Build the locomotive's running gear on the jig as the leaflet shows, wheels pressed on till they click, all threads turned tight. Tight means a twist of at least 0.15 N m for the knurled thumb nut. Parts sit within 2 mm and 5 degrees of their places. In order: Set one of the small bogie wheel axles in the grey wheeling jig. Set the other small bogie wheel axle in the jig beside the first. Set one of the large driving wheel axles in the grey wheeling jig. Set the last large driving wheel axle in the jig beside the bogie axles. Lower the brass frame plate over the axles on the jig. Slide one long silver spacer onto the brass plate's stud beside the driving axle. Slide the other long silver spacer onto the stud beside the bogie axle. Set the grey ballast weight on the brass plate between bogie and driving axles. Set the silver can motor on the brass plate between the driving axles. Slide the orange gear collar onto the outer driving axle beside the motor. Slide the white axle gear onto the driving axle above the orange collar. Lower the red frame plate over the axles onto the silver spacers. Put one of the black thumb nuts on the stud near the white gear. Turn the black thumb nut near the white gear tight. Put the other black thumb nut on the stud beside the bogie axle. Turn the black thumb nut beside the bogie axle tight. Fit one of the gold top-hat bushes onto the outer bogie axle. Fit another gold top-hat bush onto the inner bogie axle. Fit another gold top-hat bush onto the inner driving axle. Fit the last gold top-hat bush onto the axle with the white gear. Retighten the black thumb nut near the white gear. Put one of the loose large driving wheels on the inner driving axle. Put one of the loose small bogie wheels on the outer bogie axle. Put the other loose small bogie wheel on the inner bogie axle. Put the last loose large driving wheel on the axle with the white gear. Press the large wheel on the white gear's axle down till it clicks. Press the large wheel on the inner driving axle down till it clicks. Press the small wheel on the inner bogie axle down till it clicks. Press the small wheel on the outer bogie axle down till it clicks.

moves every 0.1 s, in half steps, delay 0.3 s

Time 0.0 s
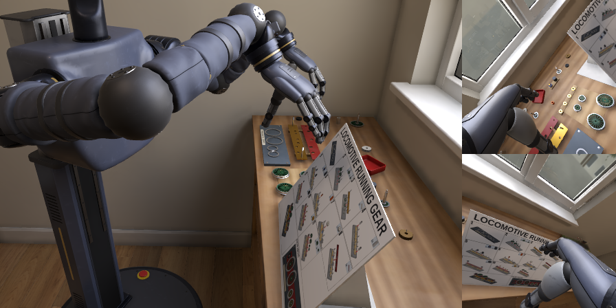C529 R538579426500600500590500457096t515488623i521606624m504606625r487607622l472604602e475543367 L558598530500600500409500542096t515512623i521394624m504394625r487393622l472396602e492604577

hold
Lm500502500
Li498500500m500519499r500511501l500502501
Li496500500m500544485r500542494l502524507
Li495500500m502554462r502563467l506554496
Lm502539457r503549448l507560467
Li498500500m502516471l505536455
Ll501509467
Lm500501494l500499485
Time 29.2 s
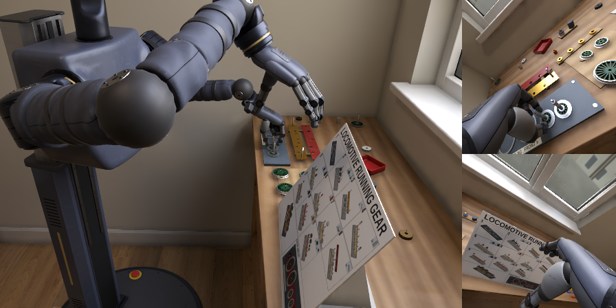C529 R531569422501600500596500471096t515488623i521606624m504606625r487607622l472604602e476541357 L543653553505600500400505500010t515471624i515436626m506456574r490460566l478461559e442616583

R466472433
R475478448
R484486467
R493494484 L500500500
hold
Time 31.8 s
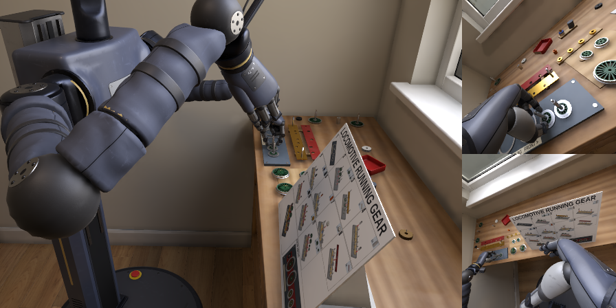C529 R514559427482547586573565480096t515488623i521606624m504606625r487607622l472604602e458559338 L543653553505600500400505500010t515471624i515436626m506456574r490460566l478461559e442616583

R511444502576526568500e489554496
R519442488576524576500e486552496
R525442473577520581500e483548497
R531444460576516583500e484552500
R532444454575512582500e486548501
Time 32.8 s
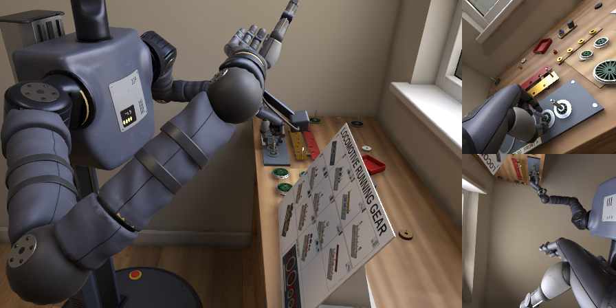C529 R527526418550436558469550581096t515488623i521606624m504606625r487607622l472604602e452584336 L543653553505600500400505500010t515471624i515436626m506456574r490460566l478461559e442616583

R528480421583478575500e488542509
R527490416586474575500e486544512
R524502412590468572500e483544513
R521510410594466568500e481544512
R520520407597464565500e480544514
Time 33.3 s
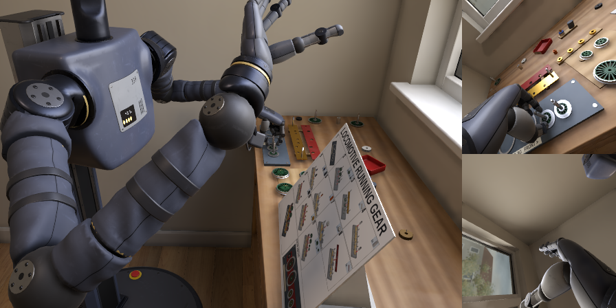C529 R536518397587458527454454576096t515488623i521606624m504606625r487607622l472604602e448594338 L543653553505600500400505500010t515471624i515436626m506456574r490460566l478461559e442616583

R516528407600462559500e477544514
R513536408604462555500
R510546408606462552500
R506554408608462546500e470536515
R503562409610464542500e465532512
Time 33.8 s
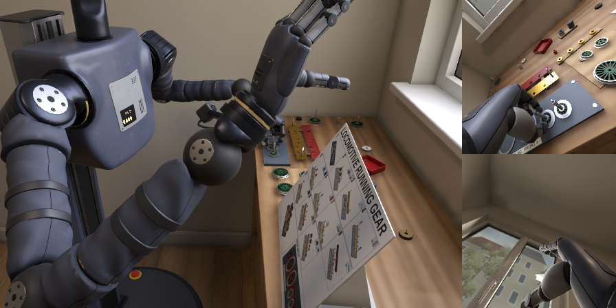C529 R542525372592489537492401491096t515488623i521606624m504606625r487607622l472604602e442605341 L543653553505600500400505500010t515471624i515436626m506456574r490460566l478461559e442616583

R498572406612470539500e466534514
R497594391614480543500e461530511
R494616366599500552500
R485634349565520562500e452496490
R475644350521530571500e456484483
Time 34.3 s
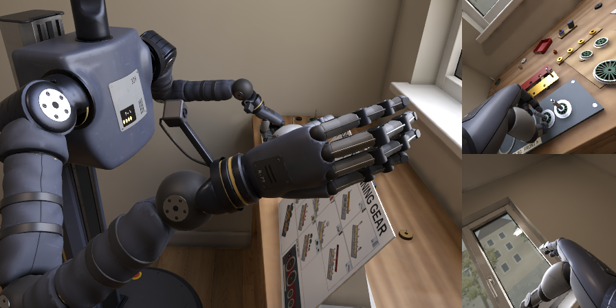C529 R542542347583478551541463416096t515488623i521606624m504606625r487607622l472604602e434615345 L542653553505600500400505500010t515471624i515436626m506456574r490460566l478461559e442616583

R473632377477524570500e466478482
R475608408449512563500e475478483
R476592427442504558500e480480486
R471586431445502558500e485480486
R462580431447498557500e487480487
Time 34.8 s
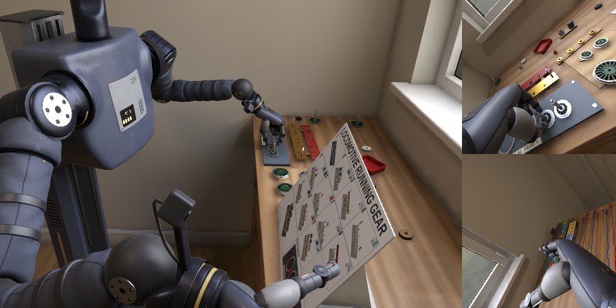C529 R537579309594518528527509404096t515488623i521606624m504606625r487607622l472604602e422614342 L542652553505600500400505500010t515471624i515436626m506456574r490460566l478461559e442616583

R455576431452494557500e486480489
R447570433455492557500e486480489
R443564436457490556500e486482489
R439558438463488555500e487482490
R437552442467488555500e489482491
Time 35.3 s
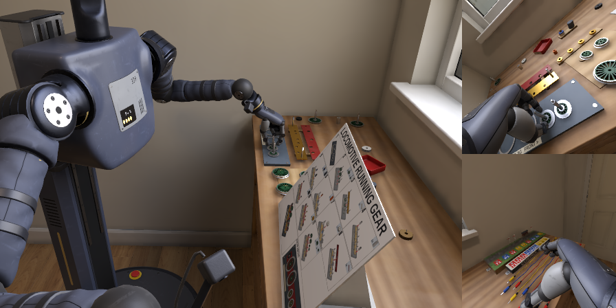C529 R526604290568573507534477409096t515488623i521606624m504606625r487607622l472604602e417608338 L543652553505600500400505500010t515471624i515436626m506456574r490460566l478461559e442616583

R433548444470488554500e489480491
R433542448474486552500e488482493
R431534452477486549500e488482493
R432530455480486546500e491484492
R433524456483486544500e491486495
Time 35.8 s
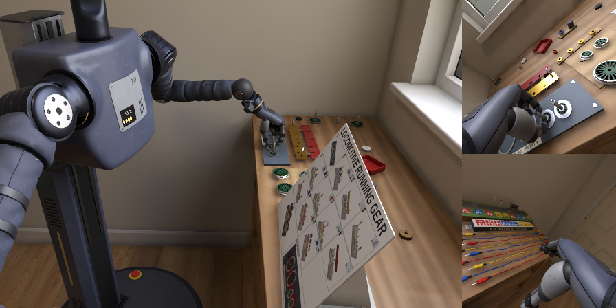C529 R507620272524596485558473423096t515488623i521606624m504606625r487607622l472604602e414603336 L543652553505600500400505500010t515471624i515436626m506456574r490460566l478461559e442616583

R425518453488490544500e494484494
R412500441496506535500e497484493
R411482438504532512500e503488495
R426472449513548489500e509492496
R445474463515550479500e513496498
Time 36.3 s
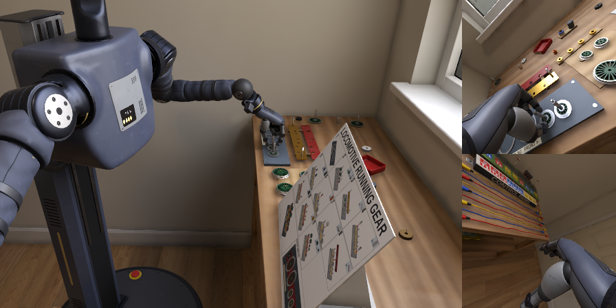C529 R485626259485595471573491433096t515488623i521606624m504606625r487607622l472604602e411599334 L543653553505600500400505500010t515471624i515436626m506456574r490460566l478461559e442616583

R457480474513544478500e513500498
R465486481511538481500
R470490484510534483500
R474494489511530486500
R479494492509524489500
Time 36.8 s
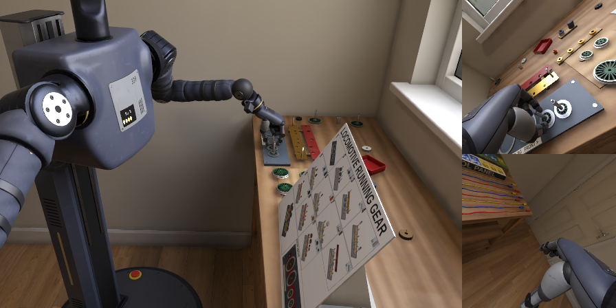C529 R468621248488599489541494409096t515488623i521606624m504606625r487607622l472604602e413597333 L543653553505600500400505500010t515471624i515436626m506456574r490460566l478461559e442616583

R482496494507518492500
R487498495504514493500e506504501
R492500498503510495500
hold
R498498499
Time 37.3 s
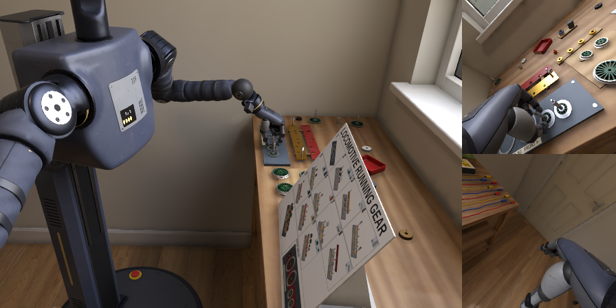C529 R463619246498600499518499402096t515488623i521606624m504606625r487607622l472604602e414595333 L543653553505600500400505500010t515471624i515436626m506456574r490460566l478461559e442616583

hold
hold
hold
R497486505500496500500 L499488497
R492470514500490500500 L499474497
R482446522500482500500 L498452499
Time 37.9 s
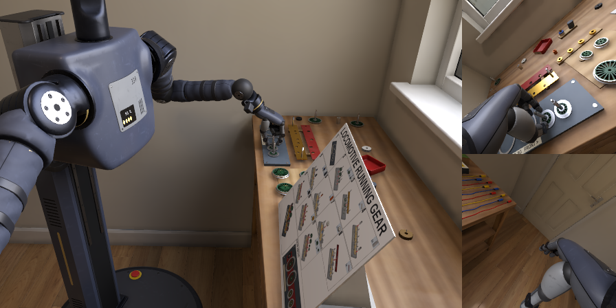C529 R462619245500600500515500401096t515488623i521606624m504606625r487607622l472604602e415596333 L542653553505600500400505500010t515471624i515436626m506456574r490460566l478461559e442616583

R478428529500474500500 L493436503499500502500
R476414532500470500500 L472440520499496502500
R475412534500468500500 L446456540499492502500
R472410535500468500500 L427478552499488502500
R471410536503468499500 L419494559499488502500
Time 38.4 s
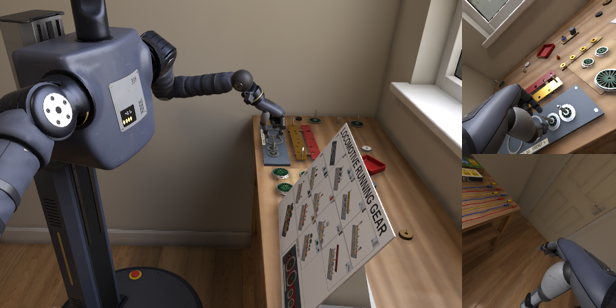C529 R459609250500600500527500404096t515488623i521606624m504606625r487607622l472604602e410594332 L542643553505600500400505500010t515471624i515436626m506456574r490460566l478461559e444614585

R472410535503468499500 L414506558501488503500
R474410536500468500500 L414516554502488501500
R474410536500470500500 L417534541500488500500e407520426
R472410535502470501500 L421552527499488502500e417526413
R474414531502470501500 L432570508501488503500e428518413
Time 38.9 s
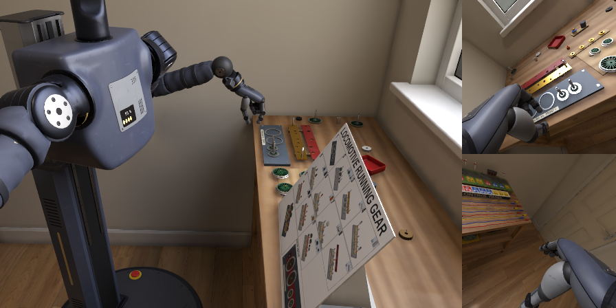C529 R452584259500600500555500416096t515488623i521606624m504606625r487607622l472604602e405586331 L523637566504600500401503490010t515471624i515436626m506456574r490460566l478461559e422614579

R477422531500472500500 L442582491501488503500e438508421
R484442523500480500500 L454588475499488502500e450506428
R489462514500486500500 L464590467499488502500
R496480507 L471588459501488503500
L475586452500488500500
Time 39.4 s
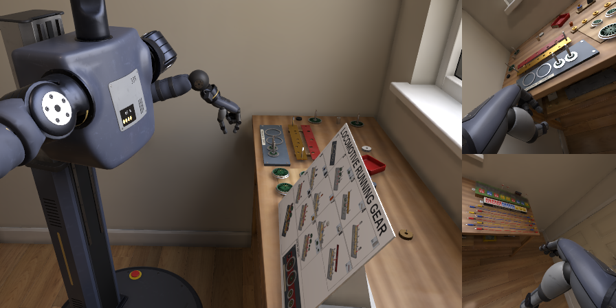C529 R445560269500600500576500435096t515488623i521606624m504606625r487607622l472604602e400569329 L503653572503600500402502479010t515471624i515436626m506456574r490460566l478461559e400618557

L478586447500488500500e483510434
L480584444499488502500e486498461
L482580440499488502500e492500470
L487578436499488502500e497506466
L490576431502490501500e504512463
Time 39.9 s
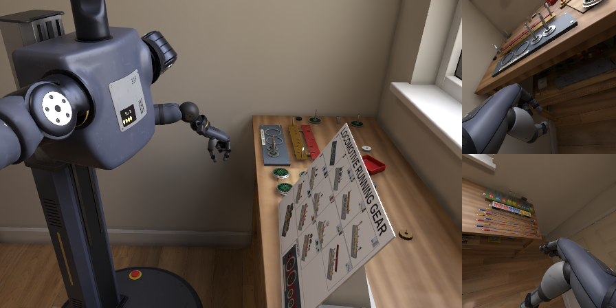C529 R443555270500600500580500440096t515488623i521606624m504606625r487607622l472604602e398564330 L494677560502600500405502468010t515471624i515436626m506456574r490460566l478461559e392623536

L491574429502490501500e507514460
L490570431499488502500e509516461
L491564437499488502500e512516468
L495550450500492500500e511514478
L497534466500496500500e509508489
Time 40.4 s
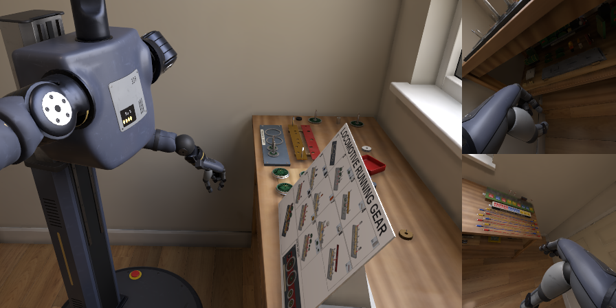C529 R443555270500600500580500440096t515488623i521606624m504606625r487607622l472604602e398564330 L491698542500600500409500458010t515471624i515436626m506456574r490460566l478461559e392625526

L498516485e505504496
L499504497e503502499
Le501500503
hold
hold
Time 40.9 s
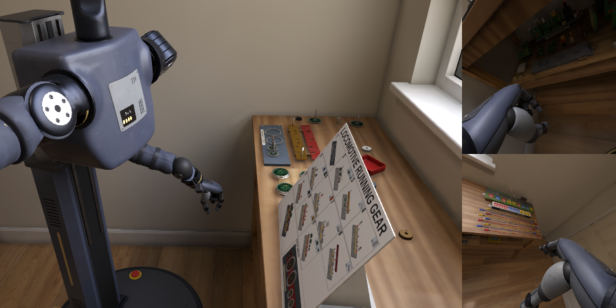C529 R443555270500600500580500440096t515488623i521606624m504606625r487607622l472604602e398564330 L489710530500600500412500452010t515471624i515436626m506456574r490460566l478461559e395627521

Le501500514
Le502500524
hold
hold
hold
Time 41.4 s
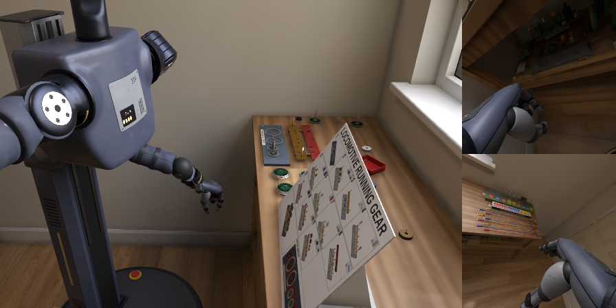C529 R443555270500600500580500440096t515488623i521606624m504606625r487607622l472604602e398564330 L489710530500600500412500452010t515471624i515436626m506456574r490460566l478461559e395627522

hold
B500500503
B500500508
B500500515
B500500522
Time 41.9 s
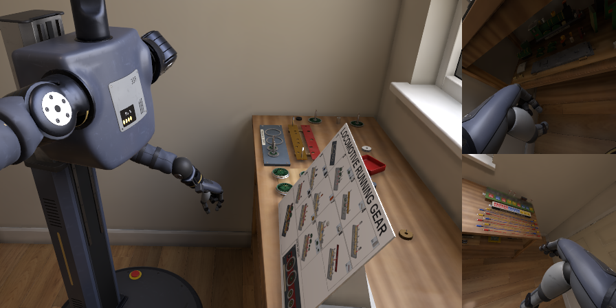C529 R443555270500600500580500440096t515488623i521606624m504606625r487607622l472604602e398564330 L489710530500600500412500452010t515471624i515436626m506456574r490460566l478461559e395627524

R502500501 L499502502500498500500 B500500528
B500500534
R502500501 B500500539
B500500545
B500500550
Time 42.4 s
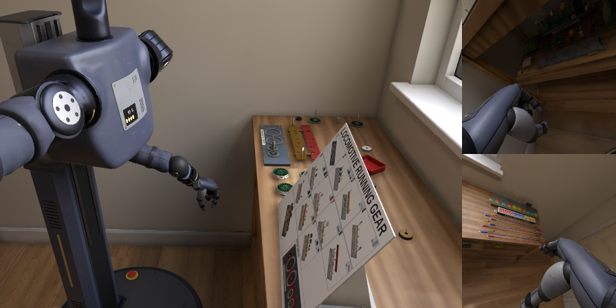C529 R458555273500600500584500446096t515488623i521606624m504606625r487607622l472604602e406564329 L484710535500600500417500445010t515471624i515436626m506456574r490460566l478461559e391627522

R502500501 B500500556
B500500560
R503498503 B500500564
B500500568
R501500502500498500500 B500500572
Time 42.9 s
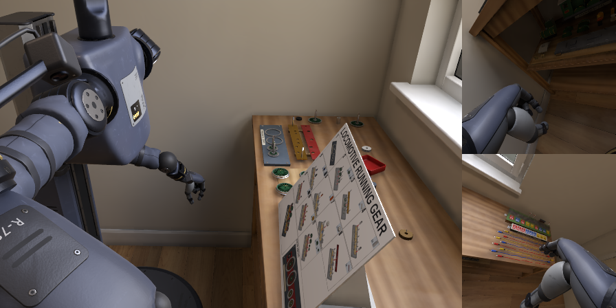C529 R495555284500600500593500463096t515488623i521606624m504606625r487607622l472604602e431564329 L470710547500600500428500430010t515471624i515436626m506456574r490460566l478461559e382627517

R500500500 B500500575
B500500578
L498500501 B500500580
B500500582
R501498502 B500500584
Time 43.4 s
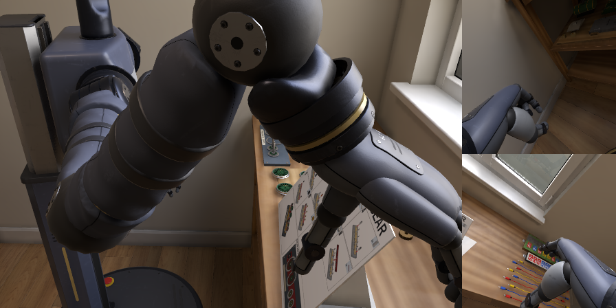C529 R541555312500600500600500490096t515488623i521606624m504606625r487607622l472604602e467564338 L448710558500600500450500414010t515471624i515436626m506456574r490460566l478461559e371627506

B500500585
B500500585
B500500585
B500500584
B500500583
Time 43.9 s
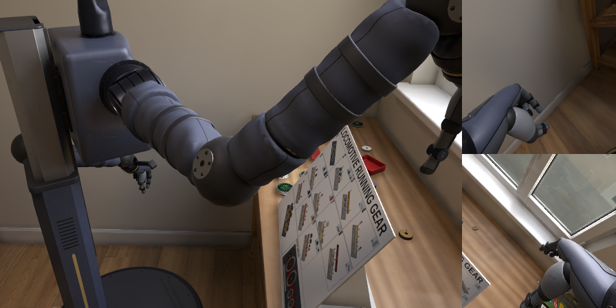C529 R584555358500600500598500522096t515488623i521606624m504606625r487607622l472604602e505564359 L418710563500600500479500402010t515471624i515436626m506456574r490460566l478461559e362627490

B500500582
B500500580
B500500577
R498500500 B500500574
B500500570
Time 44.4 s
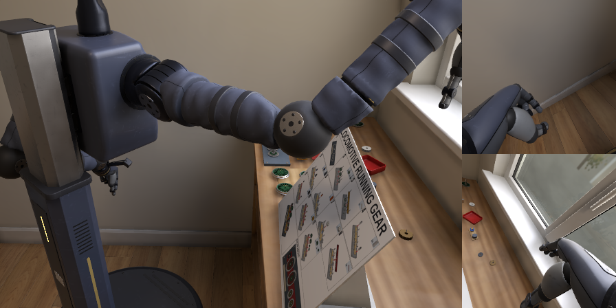C529 R611555416500600500586500551096t515488623i521606624m504606625r487607622l472604602e535564393 L389710558500600500511500401010t515471624i515436626m506456574r490460566l478461559e358627471

B500500566
B500500562
B500500558
B500500554
R499498497 B500500548
